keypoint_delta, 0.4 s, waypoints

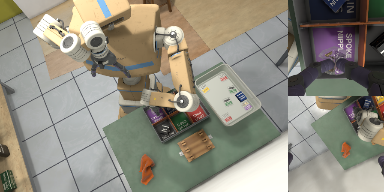R -245 822 432, -1 100 -9, 99 0 -10, 126, tips 0 -74 146, 0 74 147. L -110 1343 444, 0 100 1, 47 1 -88, 2, tips 0 9 144, 0 -10 145. Base. Camera 1440, -12 92 37, 99 13 0

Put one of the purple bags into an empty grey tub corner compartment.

R502500500 L485564497496499500500499492t500492497i500511495 B500500500
